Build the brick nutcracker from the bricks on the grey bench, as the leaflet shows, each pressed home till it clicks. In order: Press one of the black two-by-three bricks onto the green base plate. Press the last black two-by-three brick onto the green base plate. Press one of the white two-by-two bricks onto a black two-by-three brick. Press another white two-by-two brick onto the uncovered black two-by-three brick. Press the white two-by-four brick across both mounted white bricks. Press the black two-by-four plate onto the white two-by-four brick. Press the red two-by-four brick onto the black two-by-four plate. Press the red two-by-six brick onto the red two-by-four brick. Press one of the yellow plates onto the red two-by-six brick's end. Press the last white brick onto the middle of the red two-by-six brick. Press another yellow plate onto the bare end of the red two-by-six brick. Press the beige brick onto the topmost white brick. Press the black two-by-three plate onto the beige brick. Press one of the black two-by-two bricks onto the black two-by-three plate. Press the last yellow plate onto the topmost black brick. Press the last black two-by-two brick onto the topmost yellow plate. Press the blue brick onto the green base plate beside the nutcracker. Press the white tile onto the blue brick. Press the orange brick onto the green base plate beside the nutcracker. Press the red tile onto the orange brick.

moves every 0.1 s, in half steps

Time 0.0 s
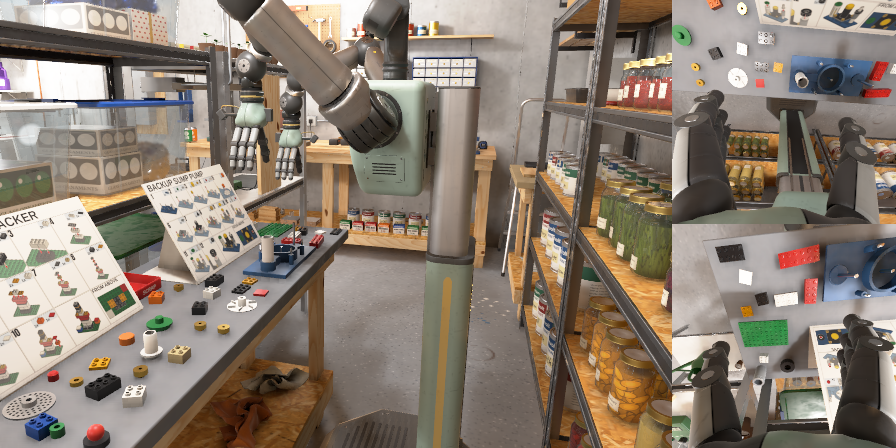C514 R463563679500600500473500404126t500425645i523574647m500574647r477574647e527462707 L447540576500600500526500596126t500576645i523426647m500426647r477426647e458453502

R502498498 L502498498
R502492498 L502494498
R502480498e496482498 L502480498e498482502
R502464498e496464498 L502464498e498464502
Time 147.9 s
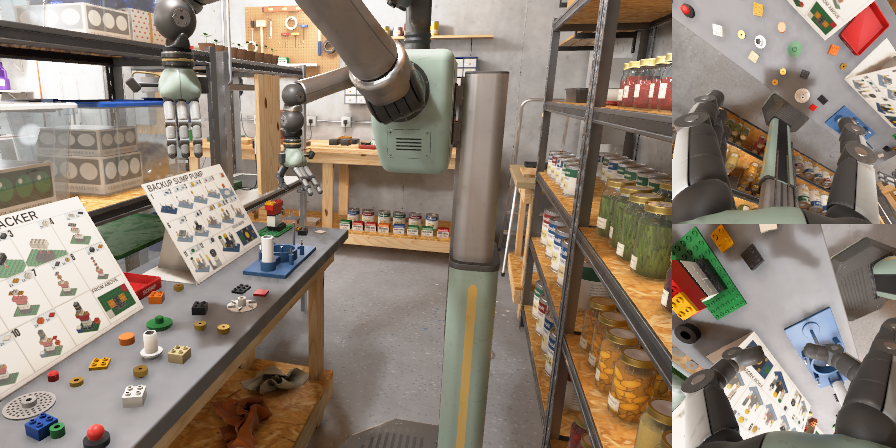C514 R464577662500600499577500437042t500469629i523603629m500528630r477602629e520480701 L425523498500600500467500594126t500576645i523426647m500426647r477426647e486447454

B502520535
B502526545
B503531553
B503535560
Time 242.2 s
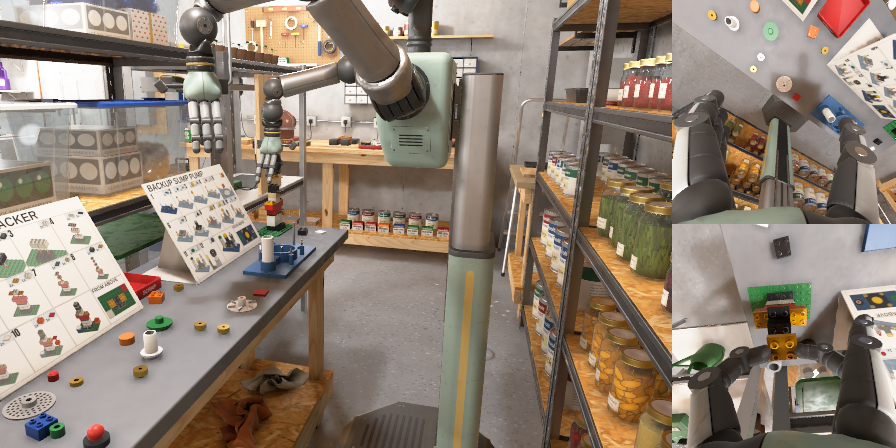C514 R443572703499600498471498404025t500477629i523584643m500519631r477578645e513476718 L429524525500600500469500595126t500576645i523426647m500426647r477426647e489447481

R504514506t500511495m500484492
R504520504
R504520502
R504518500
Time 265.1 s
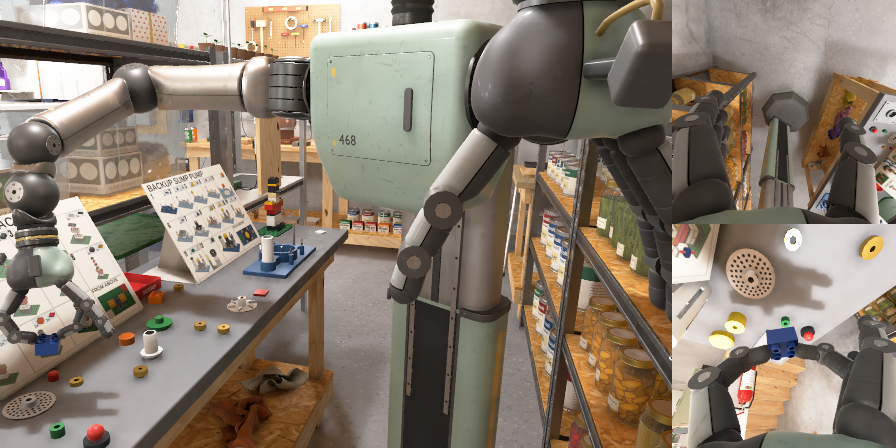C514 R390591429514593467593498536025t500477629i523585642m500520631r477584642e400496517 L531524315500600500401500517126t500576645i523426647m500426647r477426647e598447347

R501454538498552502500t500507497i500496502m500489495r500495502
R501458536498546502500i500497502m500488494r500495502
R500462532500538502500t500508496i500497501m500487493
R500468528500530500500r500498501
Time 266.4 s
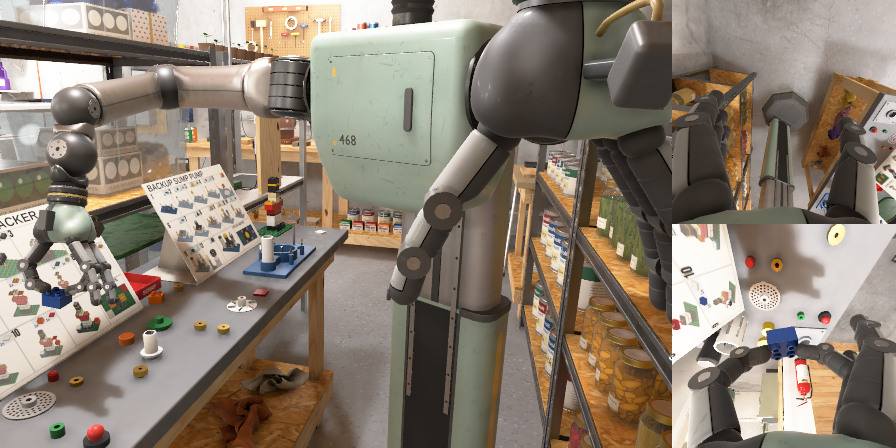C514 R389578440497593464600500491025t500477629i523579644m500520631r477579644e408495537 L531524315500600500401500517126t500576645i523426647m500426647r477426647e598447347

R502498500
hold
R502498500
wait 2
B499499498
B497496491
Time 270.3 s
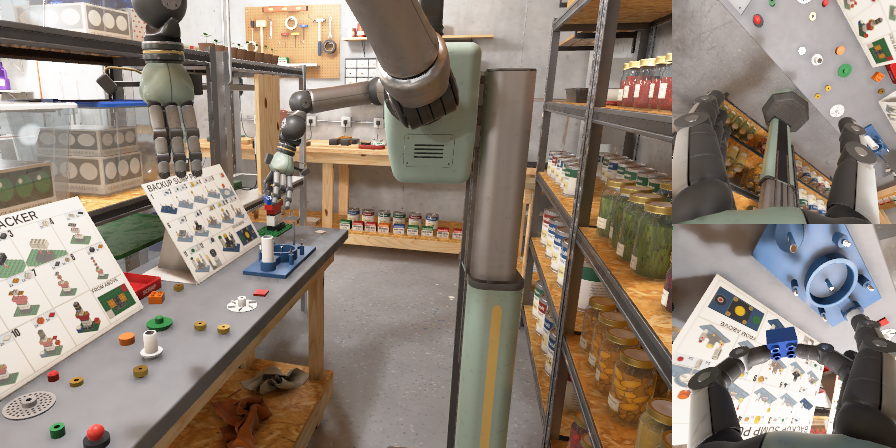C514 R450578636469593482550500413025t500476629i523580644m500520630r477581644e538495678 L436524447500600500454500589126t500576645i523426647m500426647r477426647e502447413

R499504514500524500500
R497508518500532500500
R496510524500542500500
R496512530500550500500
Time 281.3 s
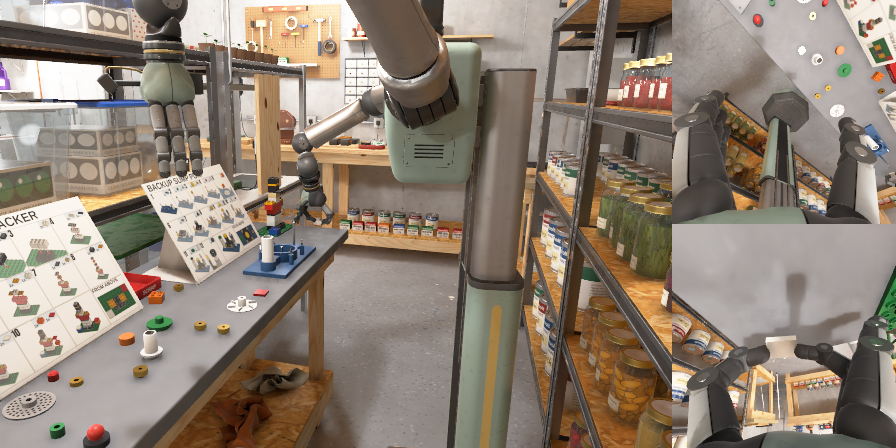C514 R484611694514593533412496547025t500476629i523592638m500519630r477594636e535503677 L436523447500600500454500589126t500576645i523426647m500426647r477426647e502447413

R447468436500452500500i500499501r500493504
R435478430500450500500r500498502
R422484441500458500500e445494488
R411486460500472500500i500501499
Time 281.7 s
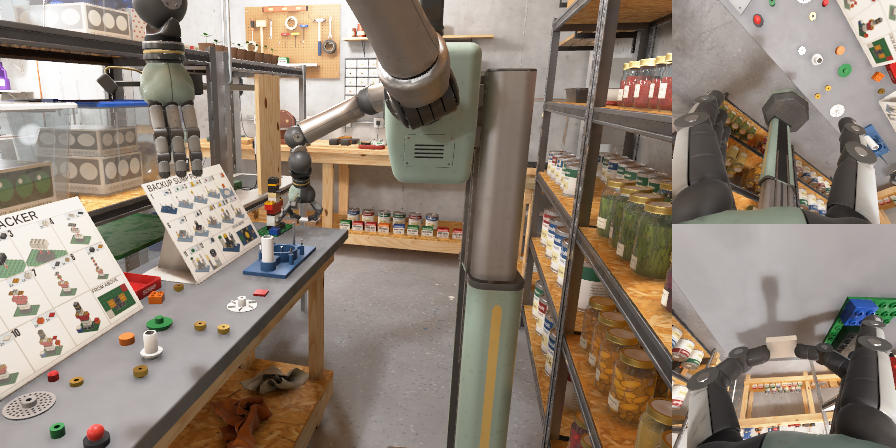C514 R470606681501593536401496514025t500476629i523590639m500519631r477587642e529502676 L436524447500600500454500589126t500576645i523426647m500426647r477426647e502447413

R409484486500492500500
R416486510500510500500
R425492523500522500500i500498501
R440502530500528500500i500497502
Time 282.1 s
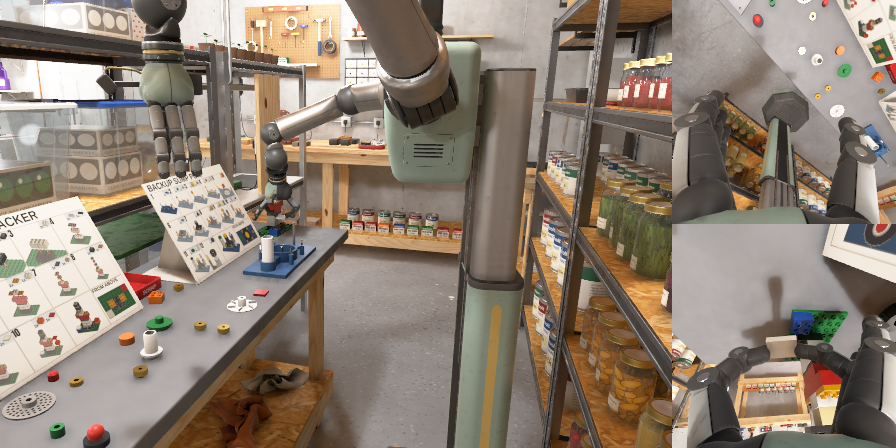C514 R451604681503593536402497517025t500476629i523589640m500519631r477589640e512502669 L436524447500600500454500589126t500576645i523426647m500426647r477426647e502447413

R462516525500524502500
R479524516502516502500i500497502
R492524507502508500500i500498501r500501499
R500518502i500499500
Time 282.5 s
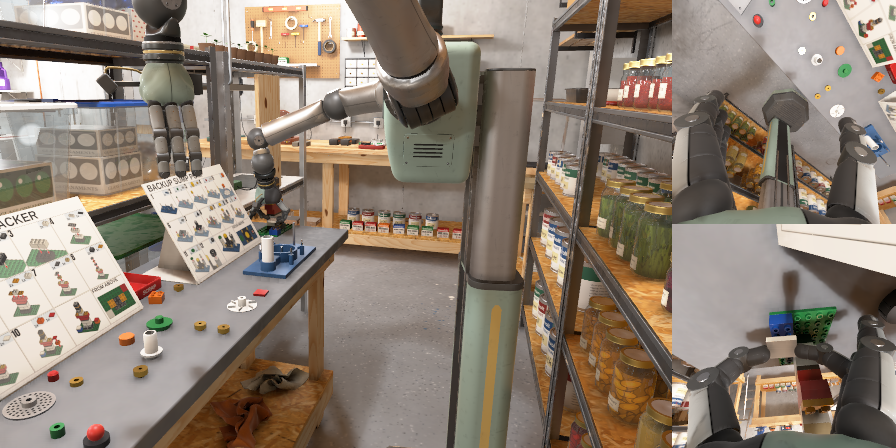C514 R445609685508593535405497530025t500476629i523586642m500519631r477588641e503506664 L436524447500600500454500589126t500576645i523426647m500426647r477426647e502447413

R502508500
R502504500i500498501
R502500500500500502500i500497502r500504497
hold
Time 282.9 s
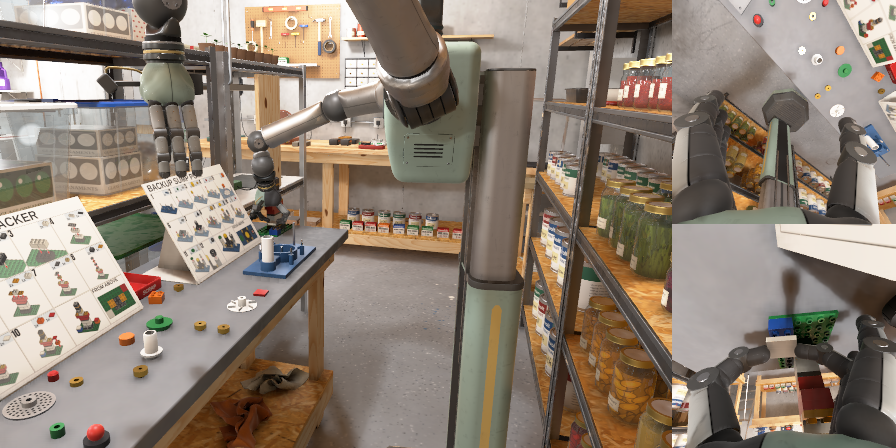C514 R445610685508593535405496530025t500476629i523584642m500519631r477585642e503507664 L436524447500600500454500589126t500576645i523426647m500426647r477426647e502447413

hold
hold
Ri500501499
hold
hold
Ri500499500
hold
R504498500i500497501
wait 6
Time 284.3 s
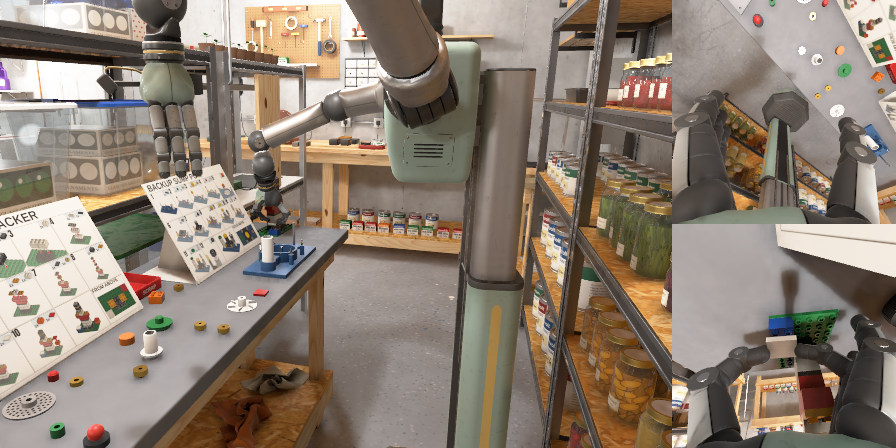C514 R445610685507593535405496530025t500476629i523580644m500519631r477585643e503507664 L436524447500600500454500589126t500576645i523426647m500426647r477426647e502447413

R502506504498498500500t500505498m500492497
R505512508494498498500t500506498i500499501
R505514510i500498501m500491496r500504497
R505514510
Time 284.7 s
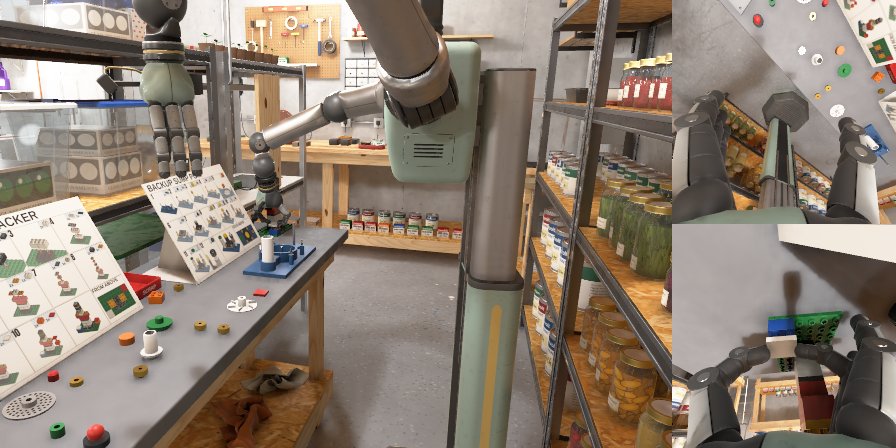C514 R445613687508594533405498530025t500476629i523579644m500519631r477585643e503508664 L436524447500600500454500589126t500576645i523426647m500426647r477426647e502447413

R504510506
R504506502
R502502498
R502502498t500505498m500492497
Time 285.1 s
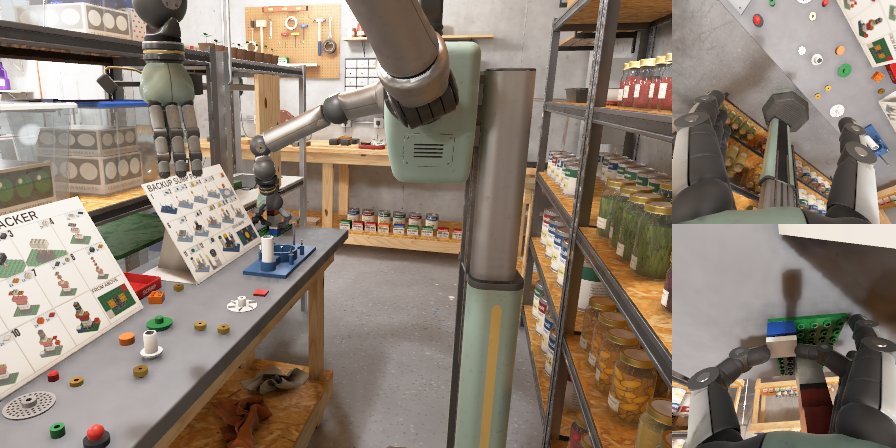C514 R446615687508594533405498530025t500476629i523578645m500519631r477584643e503509663 L436524447500600500454500589126t500576645i523426647m500426647r477426647e502447413

R502504500
R502508500
R502514502t500506497m500491496
R504520504t500507497m500489495r500505497
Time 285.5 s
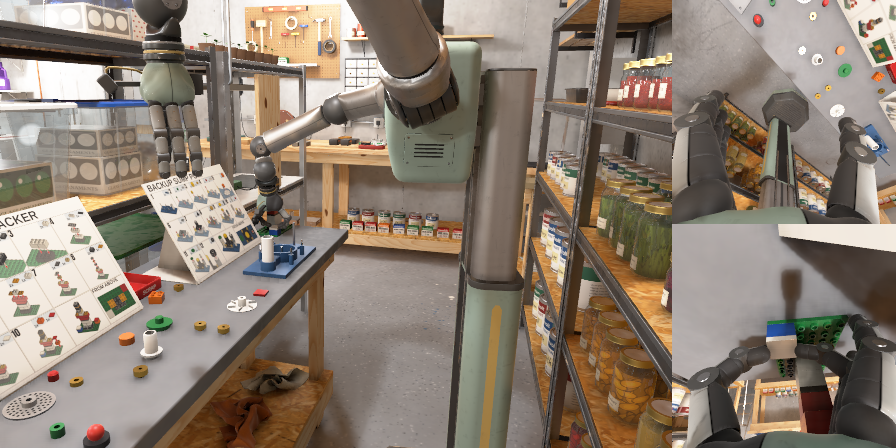C514 R446616687508594533405498530025t500476629i523578645m500519631r477584643e503510663 L436524446500600501454500589126t500576645i523426647m500426647r477426647e502447413

R506522504t500509496m500487494
R506524504498500498500t500511496m500484493
R506524504t500512496m500481492
Rm500480492
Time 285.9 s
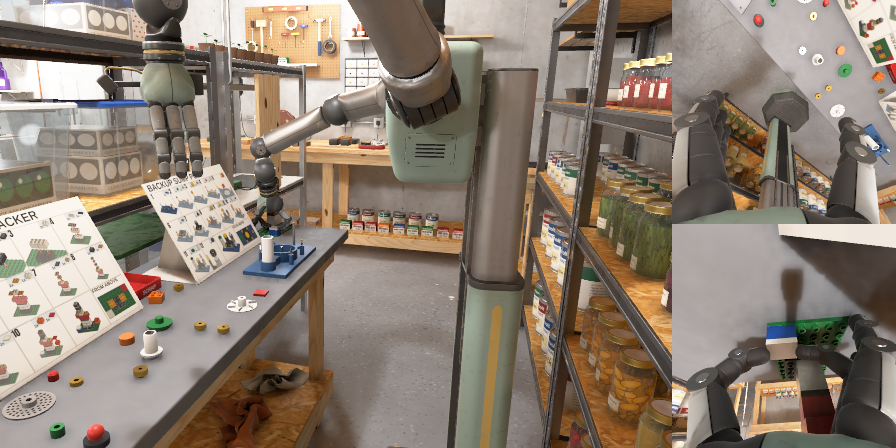C514 R446617688508594532405498530026t500476627i523578645m500520629r477588640e502511662 L437524446500600501454499589126t500576645i523426647m500426647r477426647e502447413

hold
hold
R504508502t500509497m500485494e494496496
R502496500500500500500t500503499m500494499
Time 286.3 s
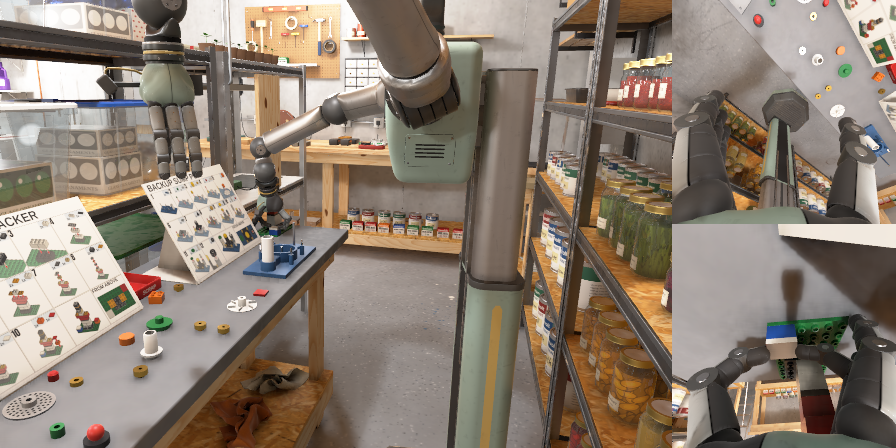C514 R446616688508594532405498530026t500476628i523578645m500519629r477589640e502510662 L436524446500600501454499589126t500576645i523426647m500426647r477426647e502447413

R502494500t500500499m500499500
Rt500499499m500501499
Rm500502500
R504492498t500498500m500502500
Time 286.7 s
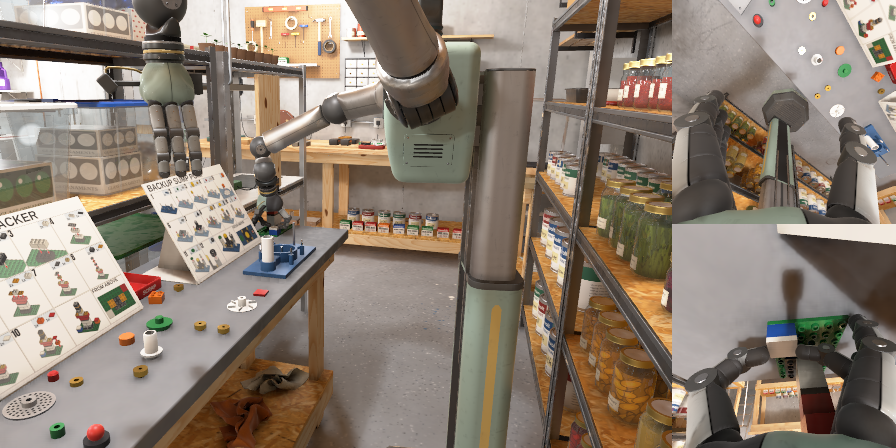C514 R446616688508594532405498530027t500475627i523578645m500520629r477589640e503509663 L436523447500600500454500589126t500576645i523426647m500426647r477426647e502447413

R504482498t500496500i500504498m500505500r500502498
R502468498t500495501i500512494m500507501r500507495
R506454496500498500500i500514492r500509493
R515444489500496500500t500500501i500514492m500501501r500508494
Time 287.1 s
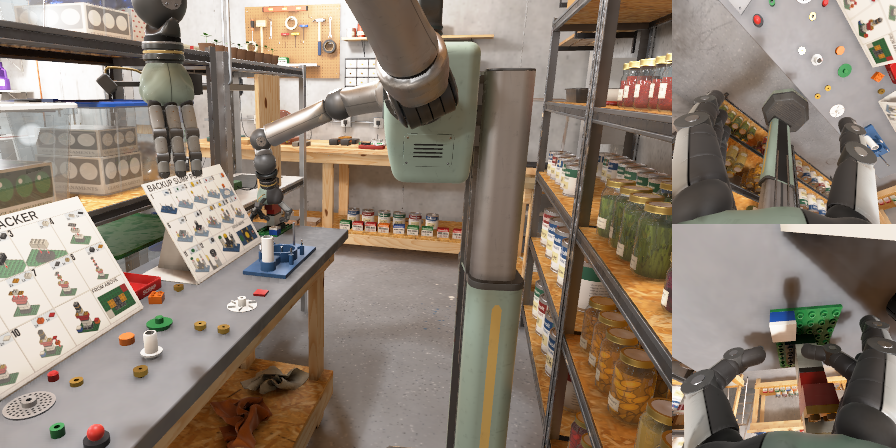C514 R447608687508594532404498529038t500471628i523589639m500526630r477593637e505506665 L436524447500600500454500589126t500576645i523426647m500426647r477426647e502447413

R532440472500492500500t500498501i500513491m500503501r500504497
R543440455500486500500i500510492r500504497e544460527
R544446439500478500500i500506495r500504497e536452522
R539458421500472498500i500504496r500504496e523462512
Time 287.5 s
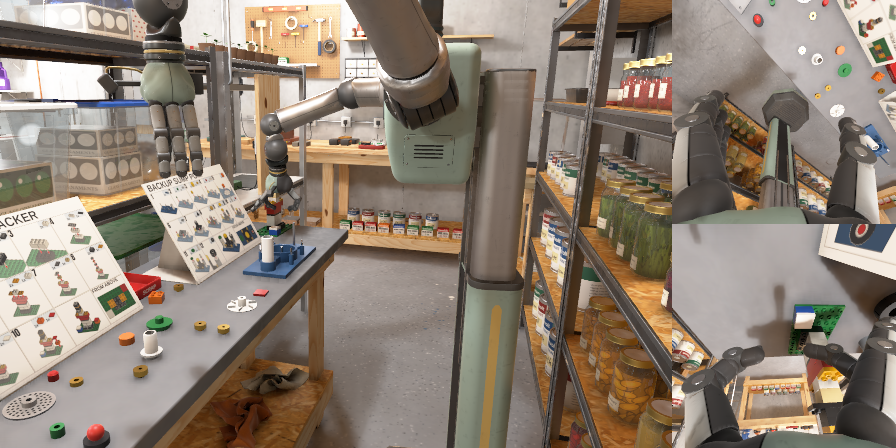C514 R455596676502594533401497516041t500470629i523600632m500528631r477597634e515497671 L436523447500600500454500589126t500576645i523426647m500426647r477426647e502447413

R509474405502466498500r500504496e490472495 Le494494504
R481488397502464500500e456476479
R464496392502462500500i500503498r500508493e438484468
R458498393502462500500
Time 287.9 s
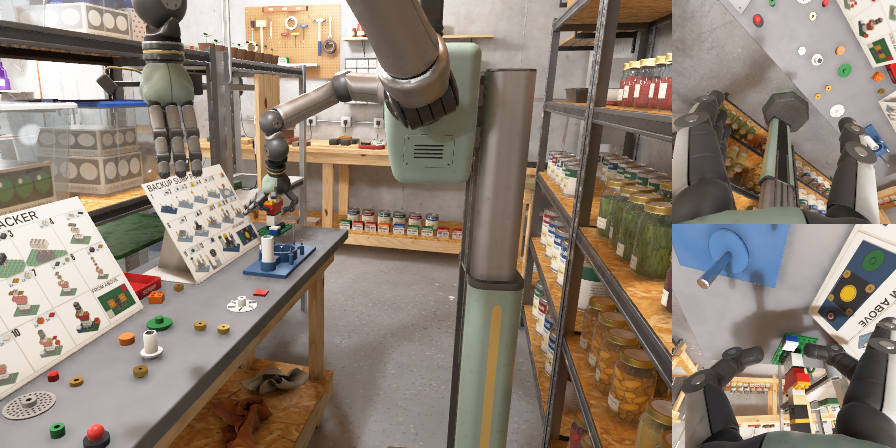C514 R452593656494594534400497491041t500469629i523600632m500528631r477597634e509492668 L436524447500600500454500589126t500576645i523426647m500426647r477426647e502447413

R458500391502462502500i500503497r500506494
R460502389500460502500r500502498
R460504389500460502500e432500449
R458506389500460502500e432498443
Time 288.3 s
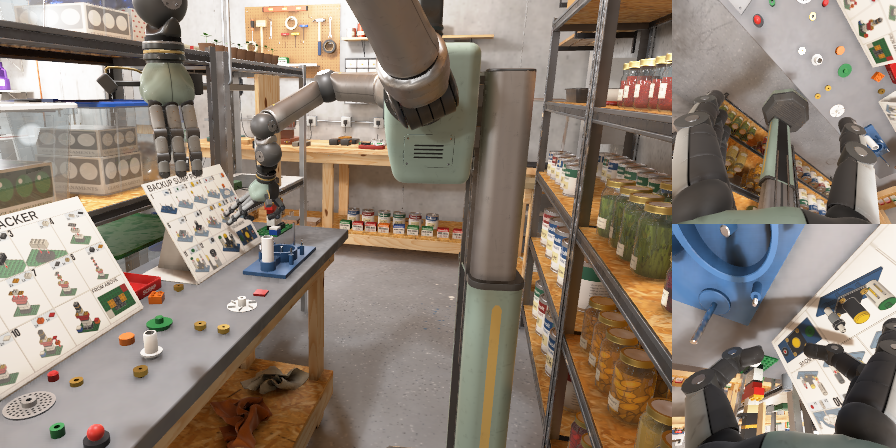C514 R441594629482593532409496458042t500469629i523603629m500529631r477603628e494492658 L436524447500600500454500589126t500576645i523426647m500426647r477426647e502447413

R454506389502460502500
R452508391500460502500
R452508393500460502500
R451506395500458502500e449506435
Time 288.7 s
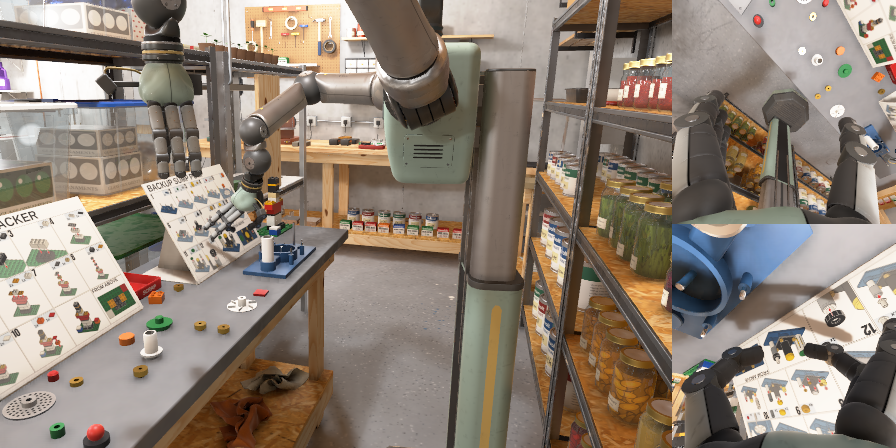C514 R430596604472593525427496432042t500469629i523603629m500529631r477603629e481494644 L436524447500600500454500589126t500576645i523426647m500426647r477426647e502447413

R449504395500458504500e453506435
R447506396500458504500
R447508396498458504500
R447506397498460502500
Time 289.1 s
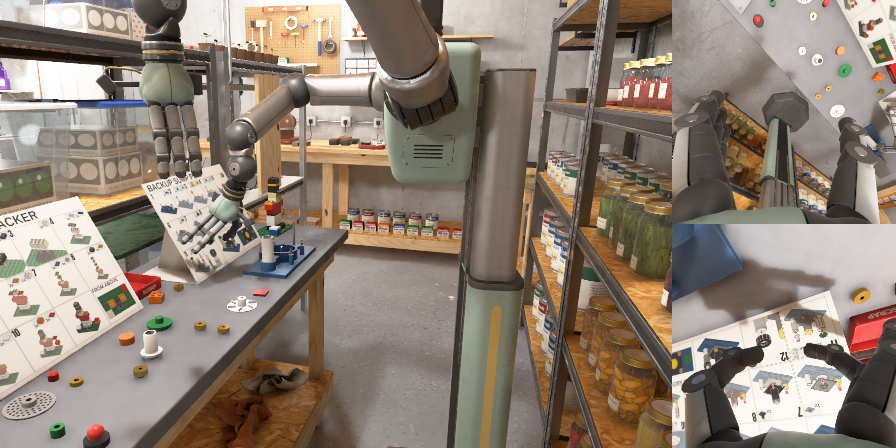C514 R418598580463592515452495413042t500469629i523603629m500529631r477603629e473496630 L436524446500600500454500589126t500576645i523426647m500426647r477426647e502447413

R449506399498460502500
R447508397498458504500
R447510401498460504500
R449512407498462502500e481512431
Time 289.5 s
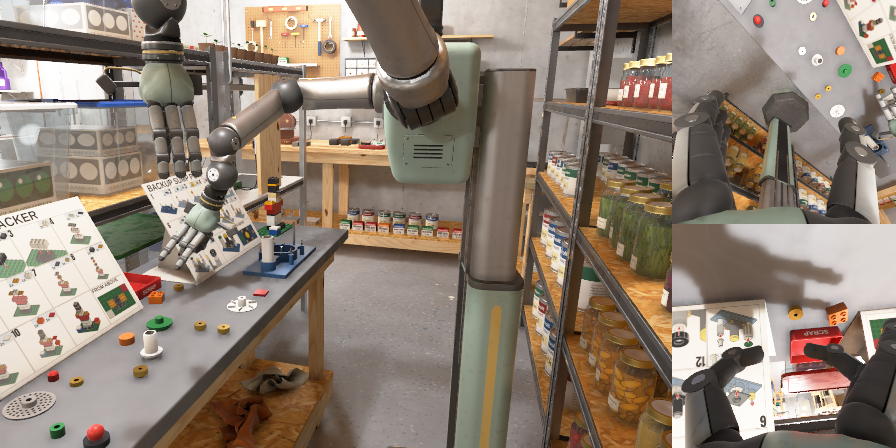C514 R406601557460591502481494402042t500469629i523603629m500529631r477603629e467499615 L436524446500600500454500589126t500576645i523426647m500426647r477426647e502447413

R452514413498462502500e485512433
R453514425498466504500e490516437 Le494500502
R460520439498470504500
R468526450498474502500
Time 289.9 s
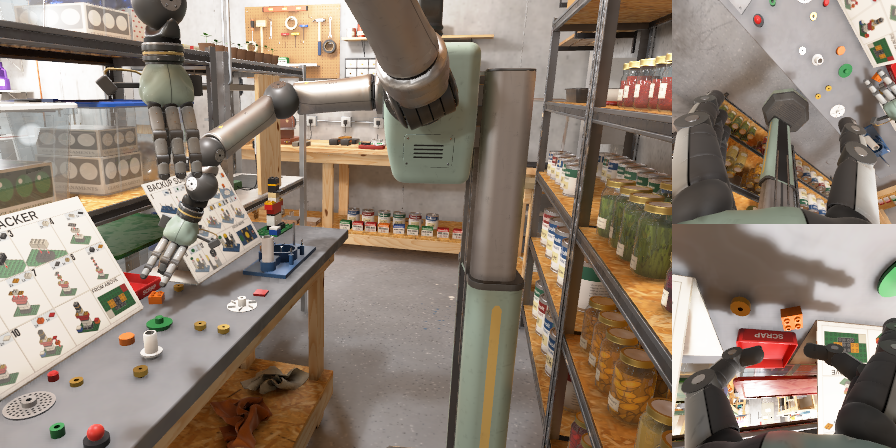C514 R396605540459591491506493400042t500469629i523603629m500529631r477603629e465502601 L436524446500600501454500589126t500576645i523426647m500426647r477426647e502447413

R478528467498484502500
R489532483500490502500
R498526494
R500516500
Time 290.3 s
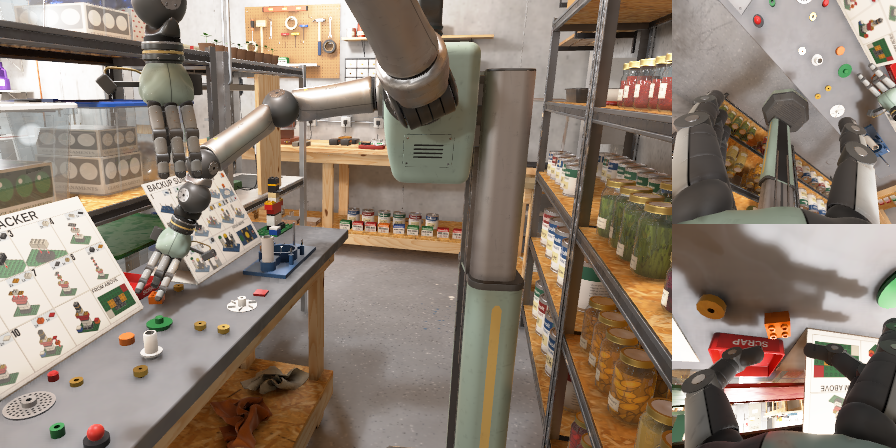C514 R393611536459591489512493401042t500469629i523603629m500529631r477603629e465507595 L436524446500600501454500589126t500576645i523426647m500426647r477426647e502447413

R502510502
hold
hold
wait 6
R502498504
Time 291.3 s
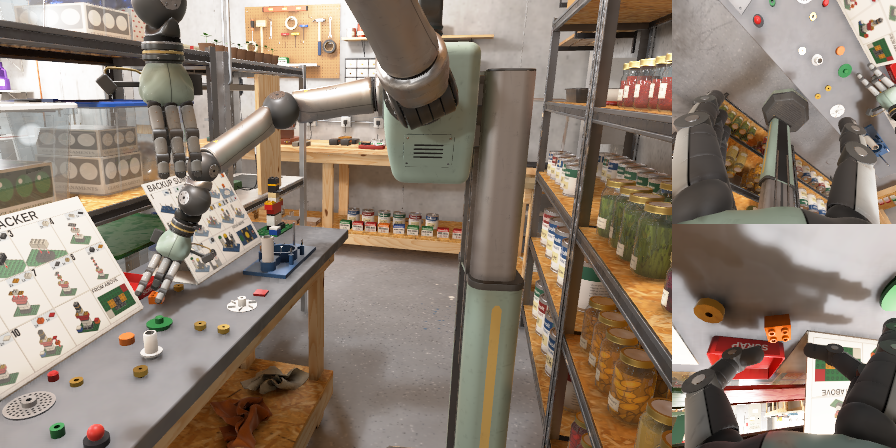C514 R393612536459590489512493401042t500469629i523603629m500529631r477603629e465508594 L436524446500600501454500589126t500576645i523426647m500426647r477426647e502447413

hold
R504498504
hold
hold
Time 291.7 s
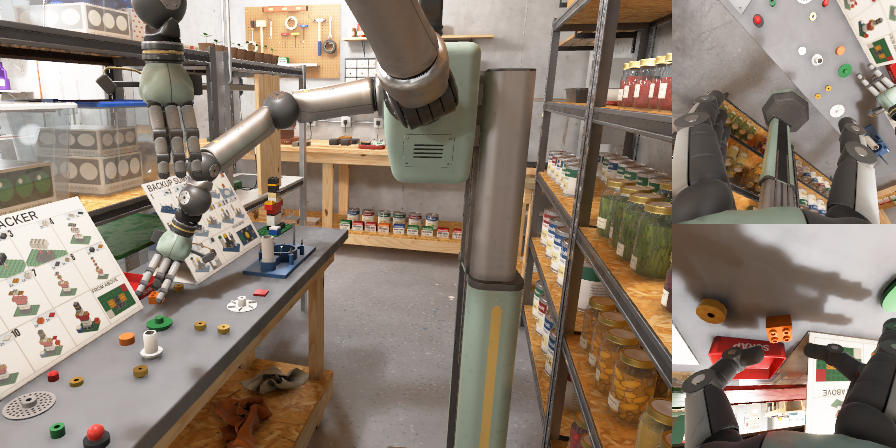C514 R394612536459590489512493401042t500469629i523603629m500529631r477603629e465508595 L436524446500600501454500589126t500576645i523426647m500426647r477426647e502447413

R496506504498500500500
R492514507
R496520506
R500524504t500503500m500498500
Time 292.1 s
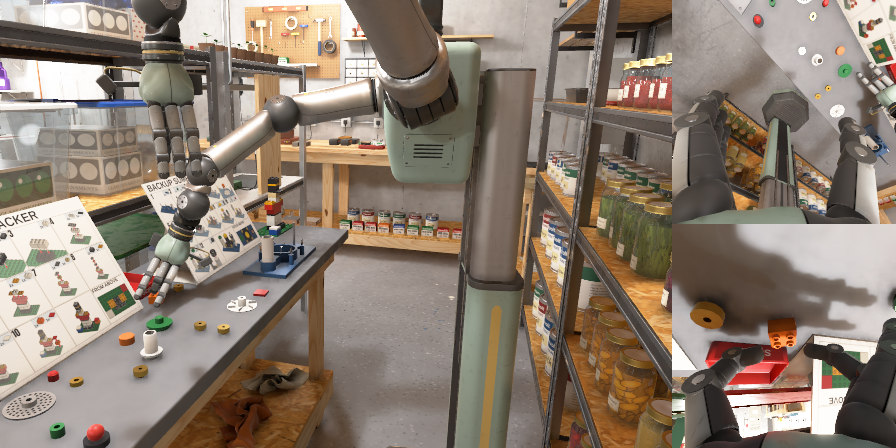C514 R392616537459590488512492401042t500469629i523603629m500529631r477603629e465511594 L436524446500600501454500589126t500576645i523426647m500426647r477426647e502447413

R502522502t500506500m500495500
R502514502t500509500m500491500
R504508502t500510500m500495500
R504504502500502500500t500503500m500495500
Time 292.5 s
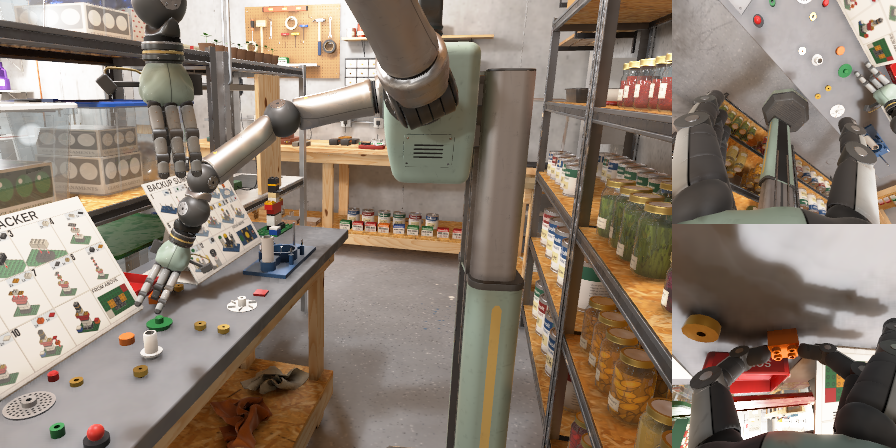C514 R392620537459590488512492401027t500477629i523603629m500522631r477603629e466514593 L436524446500600501454500589126t500576645i523426647m500426647r477426647e502447413

Rt500496500m500499500
Rt500498499i500498502m500494498r500498502
Rt500502497i500494505m500490495r500494505
Rt500506496m500488494r500494505
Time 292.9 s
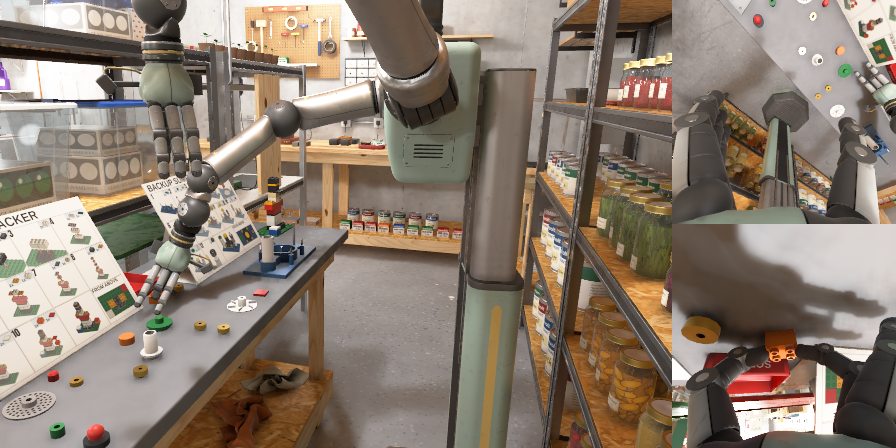C514 R392620537459590488511492401026t500475628i523600632m500519629r477600632e466514592 L436524446500600501454500589126t500576645i523426647m500426647r477426647e502447413

Rt500506497i500494505r500494505
Rt500508498i500494505m500488496r500494505
R502496502i500494505r500494505
R502482502t500508497i500493505r500493505
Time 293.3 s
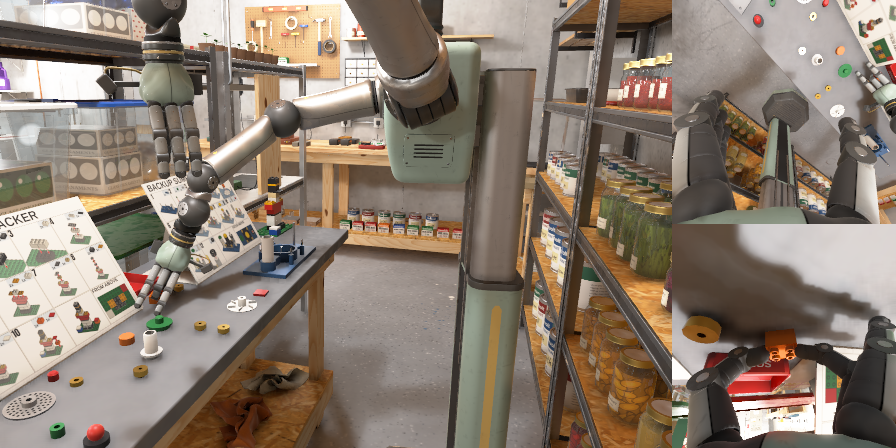C514 R392619537459591488511492401026t500476629i523593637m500519630r477593637e466514592 L436524446500600501454500589126t500576645i523426647m500426647r477426647e502447413

R502466502i500493504
R502450502e495464508
R504442506500498500500i500495503m500488494r500496502
R512434523500494500500i500493504r500496502
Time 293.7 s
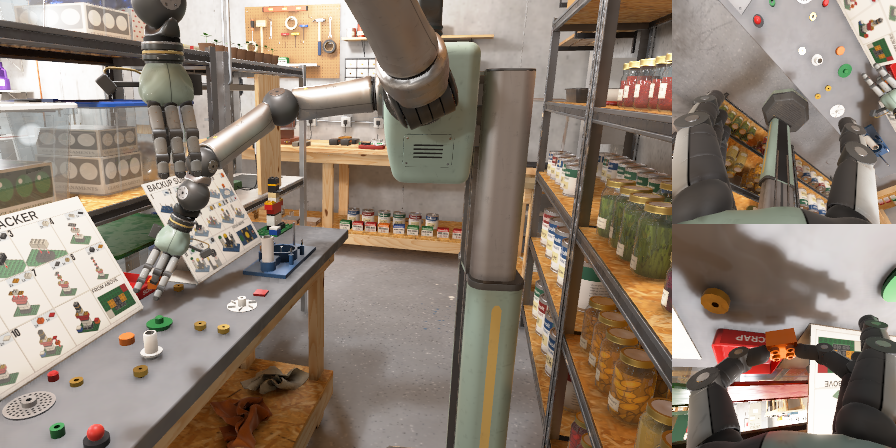C514 R393608538459590488513492401025t500476629i523586641m500519631r477587641e465506596 L436524446500600501454500589126t500576645i523426647m500426647r477426647e502447413

R523436544500490500500r500496503
R533438568500484500500i500496502r500495503
R542442585502480500500i500498501r500497502e521442597
R547442595502476500500i500498501r500501499
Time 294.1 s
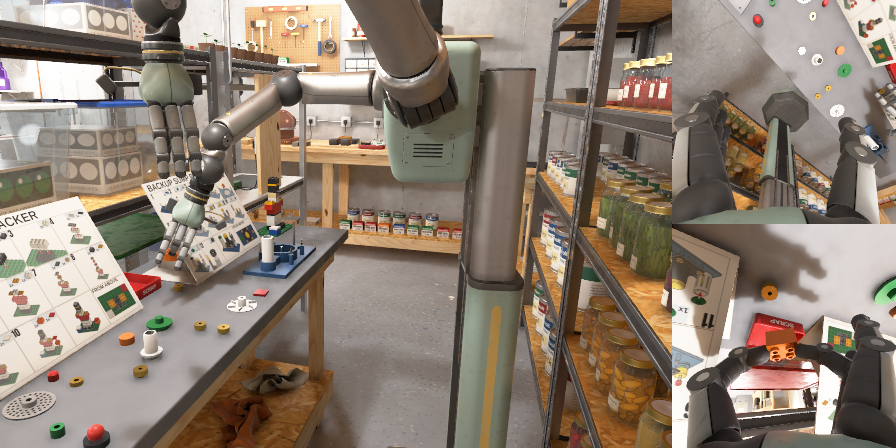C514 R400595554460590484525494403025t500476629i523581644m500519631r477583644e467494615 L436524447500600501454500589126t500576645i523426647m500426647r477426647e502446413

R547440597502470498500r500501499
R549440599502468498500
R549440599502468500500r500498501e563452596
R549440603502466500500e570452589
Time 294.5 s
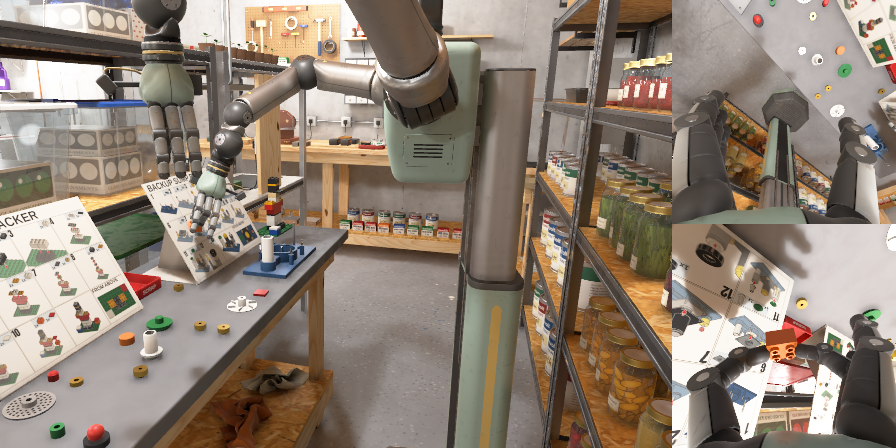C514 R410582575464590476548496412025t500476629i523580645m500519631r477583643e479483639 L436524446500600501454500589126t500576645i523426647m500426647r477426647e502447412

R549440603502464500500r500497501
R549440603502464500500
R549440603502464500500e583490572
R547442597502466502500m500487493r500497501
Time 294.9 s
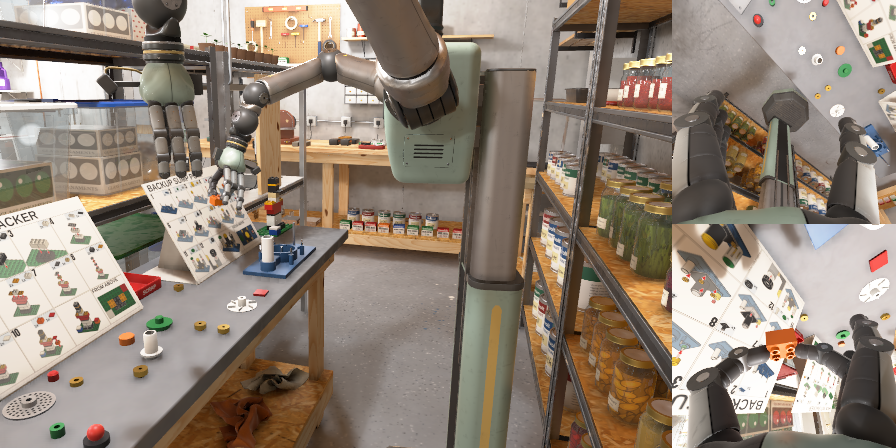C514 R420568597471590468570498428025t500476629i523580645m500519631r477580644e498476658 L436524447500600501454500589126t500576645i523426647m500426647r477426647e502447413

R545444597502468502500
R542446589502472500500e565500540
R540452581502478500500e554506530
R535458572502482500500
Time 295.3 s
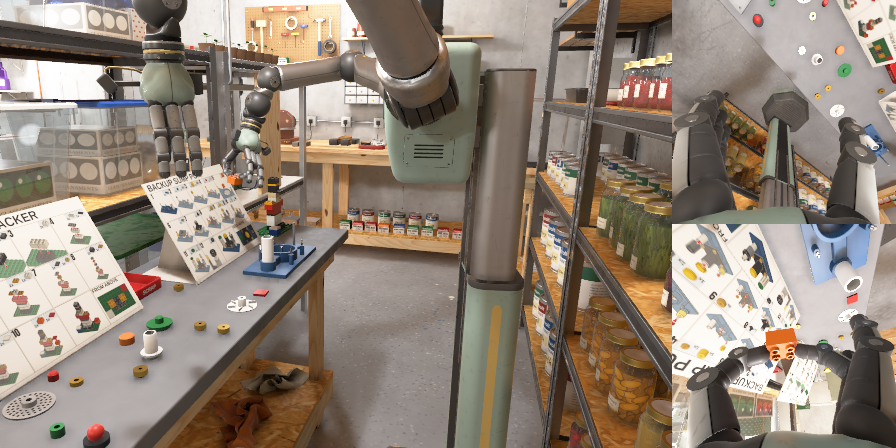C514 R429557616476590464582500443025t500476629i523580645m500519631r477578645e514476668 L436524447500600500454500589126t500576645i523426647m500426647r477426647e502447413

R528462562502484500500
R524470550502488500500
R519476539500492498500
R514482527500494498500
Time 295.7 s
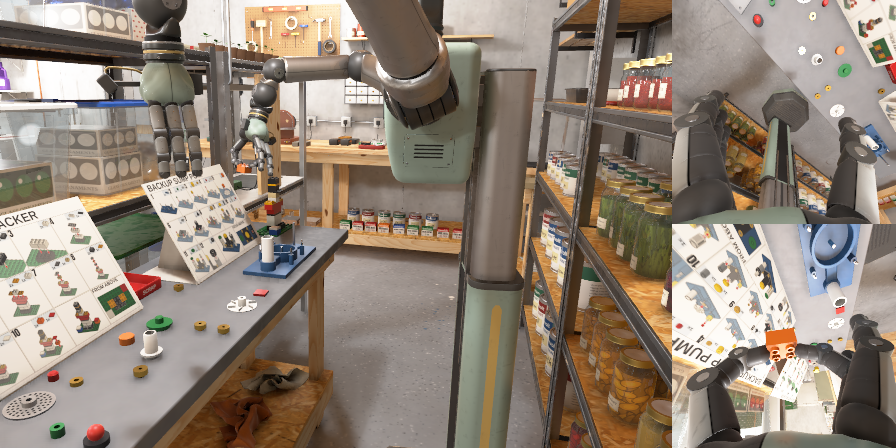C514 R433551627479590463587500450025t500476629i523580645m500519631r477578645e521476671 L436524447500600500454500589126t500576645i523426647m500426647r477426647e502447413

R511488519
R507492510
hold
hold
hold
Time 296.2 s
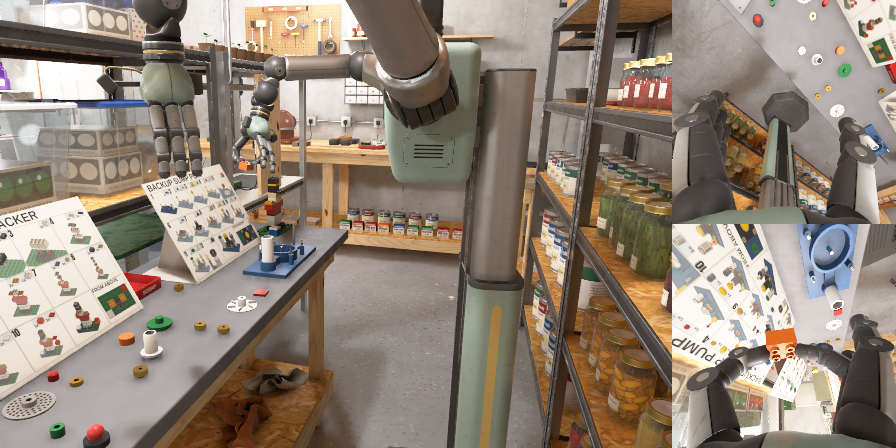C514 R434550628479590463587500451025t500476629i523580645m500519631r477578645e522476672 L436524447500600500454500589126t500576645i523426647m500426647r477426647e502447413

hold
hold
R502500498
hold
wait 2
